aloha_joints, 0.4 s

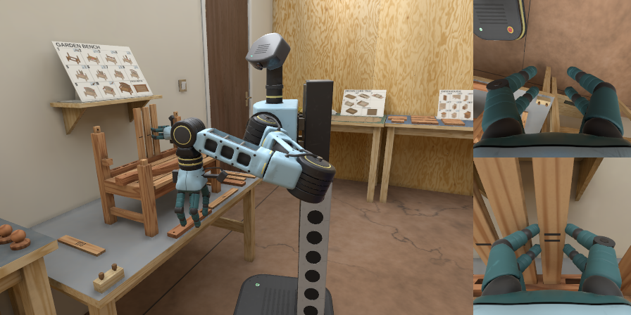R joints 27 18 -16 98 -30 -45 137, 692 -291 364, 96 -28 -1, -28 -96 1, 33, tips 19 -24 130, 19 25 130, -19 25 130, -19 -25 130. L joints 110 130 -91 134 -89 110 95, 215 470 295, 0 0 -100, 0 100 0, 43, tips 18 30 131, 19 -30 131, -19 -30 131, -19 30 131. Torso joints 598. Base. Camera -45 1135 648, 20 -94 -27, -98 -20 -3
[1.929, 2.265, -1.583, 2.345, -1.549, 1.918, 1.660, 0.39, 0.018, 0.030, 0.131, 0.019, -0.030, 0.131, -0.019, -0.030, 0.131, -0.019, 0.030, 0.131, 0.466, 0.318, -0.276, 1.716, -0.526, -0.787, 2.384, 0.30, 0.019, -0.024, 0.130, 0.019, 0.025, 0.130, -0.019, 0.025, 0.130, -0.019, -0.025, 0.130, 0.598, 0.000, 0.000, 0.000]

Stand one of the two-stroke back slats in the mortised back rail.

[1.929, 2.265, -1.583, 2.345, -1.548, 1.918, 1.660, 0.39, 0.018, 0.029, 0.131, 0.019, -0.030, 0.131, -0.019, -0.030, 0.131, -0.019, 0.029, 0.131, 0.442, 0.307, -0.272, 1.703, -0.561, -0.761, 2.408, 0.17, 0.019, -0.006, 0.123, 0.019, -0.005, 0.117, -0.019, -0.006, 0.117, -0.019, 0.003, 0.119, 0.598, 0.000, 0.000, 0.000]
